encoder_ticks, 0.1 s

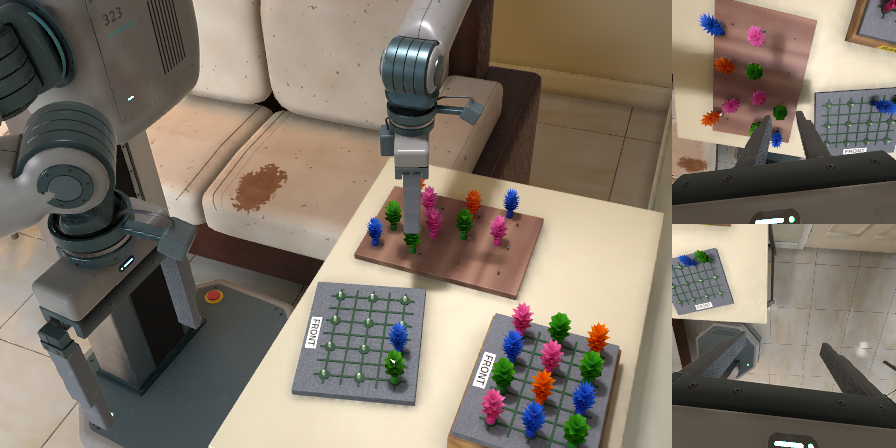R joints 103 73 -83 112 -79 106 -139, 488 -457 273, 0 0 -100, 0 -100 0, 128. L joints 94 22 -101 106 -89 79 -72, 553 43 99, 0 -1 -100, 41 -91 1, 42. Torso joints 683. Base. Camera 923 -758 867, -40 63 -66, 87 48 -7
3215,2884,1102,3326,1146,3253,462,128,3119,2301,893,3256,1031,2945,1229,42,683,0,0,2048

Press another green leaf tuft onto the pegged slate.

3214,2884,1101,3326,1145,3252,461,128,3111,2311,888,3265,1023,2941,1230,42,683,0,0,2048
